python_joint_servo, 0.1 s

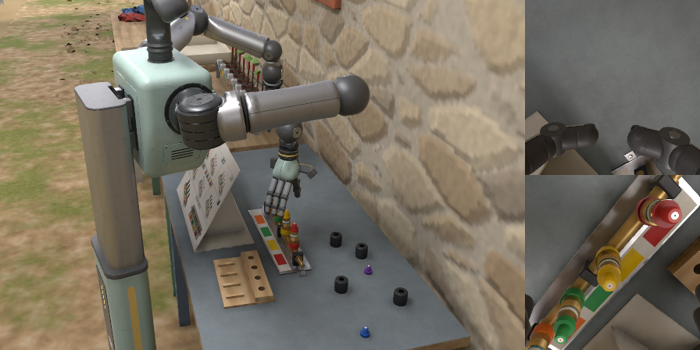R joints 98 19 -112 119 -71 0 -25, 390 -67 156, -4 -3 -100, -84 -54 6, 126, tips 0 -74 145, 23 75 146, 0 73 147, -23 74 147. L joints 112 47 -129 93 -66 13 -96, 559 346 199, 1 0 -100, 63 -77 1, 20, tips 0 20 129, 23 -102 129, 0 -18 130, -23 -102 129. Torso joints 857. Base. Camera -346 -1374 1006, 40 80 -45, 89 -45 0
right.servo_j([1.715, 0.331, -1.956, 2.071, -1.237, 0.006, -0.438])
right.gripper.move(0.126)
right.move_thumb(0.000, -0.074, 0.145)
right.move_index(0.023, 0.075, 0.146)
right.move_middle(0.000, 0.073, 0.147)
right.move_ring(-0.023, 0.074, 0.147)
left.servo_j([1.952, 0.815, -2.243, 1.624, -1.159, 0.232, -1.683])
left.gripper.move(0.020)
left.move_thumb(0.000, 0.020, 0.129)
left.move_index(0.023, -0.102, 0.129)
left.move_middle(0.000, -0.018, 0.130)
left.move_ring(-0.023, -0.102, 0.129)
torso.move(0.857)
base.move(0.000, 0.000, 0.000)

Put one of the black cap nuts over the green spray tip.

right.servo_j([1.724, 0.343, -1.954, 2.069, -1.240, 0.016, -0.451])
right.gripper.move(0.122)
right.move_thumb(0.000, -0.068, 0.145)
right.move_index(0.023, 0.068, 0.146)
right.move_middle(0.000, 0.067, 0.147)
right.move_ring(-0.023, 0.067, 0.147)
left.move_index(0.023, -0.103, 0.129)
